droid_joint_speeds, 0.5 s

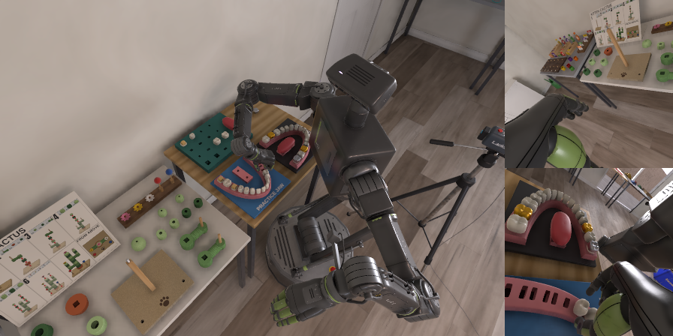R joints 76 35 -90 112 111 -99 -108, 283 -127 81, 0 0 -100, -99 -14 0, 22, tips 15 22 124, 15 74 125, 7 44 67, -10 42 60, -22 40 53. L joints -23 78 68 112 87 -100 11, 334 487 327, 0 0 -100, -100 0 0, 96, tips 15 12 123, 21 -106 124, 4 -106 125, -13 -107 122, -28 -104 102. Torso joints 403. Base. Camera 487 647 1124, -12 -59 -80, -98 18 1

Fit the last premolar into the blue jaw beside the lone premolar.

[0.06, 0.44, 0.10, -0.34, 0.18, 0.18, 0.18, 0.76, 0.000, 0.000, 0.000, 0.000, 0.000, 0.000, -0.002, -0.003, 0.009, 0.000, -0.003, 0.009, 0.000, -0.003, 0.008, 0.00, 0.00, 0.00, -0.01, 0.00, 0.00, -0.01, 0.00, 0.000, 0.000, 0.000, 0.000, 0.000, 0.000, 0.000, 0.000, 0.000, 0.000, 0.000, 0.000, 0.000, 0.000, 0.000, -0.001, 0.000, 0.000, 0.000]
